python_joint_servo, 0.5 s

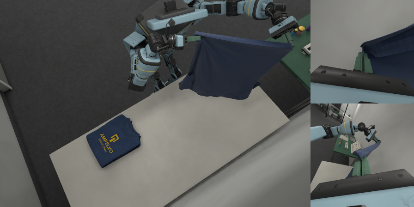R joints 131 39 -37 93 104 -73 -33, 411 -131 762, 47 86 -18, 67 -22 71, 3. L joints 140 16 -71 32 -79 44 -63, 734 154 756, 85 -52 -7, -38 -53 -76, 3. Torso joints 464. Base. Camera 804 -687 1623, -30 20 -93, 66 75 -5
right.servo_j([2.280, 0.681, -0.649, 1.630, 1.821, -1.274, -0.569])
right.gripper.move(0.003)
left.servo_j([2.439, 0.271, -1.243, 0.557, -1.372, 0.774, -1.104])
left.gripper.move(0.003)
torso.move(0.464)
base.move(0.000, 0.000, 0.000)

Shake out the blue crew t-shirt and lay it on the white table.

right.servo_j([2.283, 0.616, -0.682, 1.591, 1.924, -1.273, -0.412])
right.gripper.move(0.000)
left.servo_j([2.397, 0.296, -1.324, 0.658, -1.479, 0.577, -0.746])
left.gripper.move(0.000)
